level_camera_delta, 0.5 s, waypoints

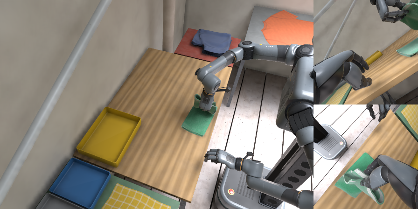R 292 1062 931, 20 75 63, -33 66 -68, 1, tips 16 34 125, 24 51 125, 6 53 125, -13 48 121. L 279 1152 636, -59 76 25, 70 65 -31, 25, tips 17 -26 123, 25 -68 124, 6 -68 124, -14 -67 121. Base. Camera 1234, 0 75 66, 100 0 0

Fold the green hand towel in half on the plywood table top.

R486532477510499495499t505534485i499483492m500489495r500500500 L500500500500500500501t500500500i500500500m500500500r500500500
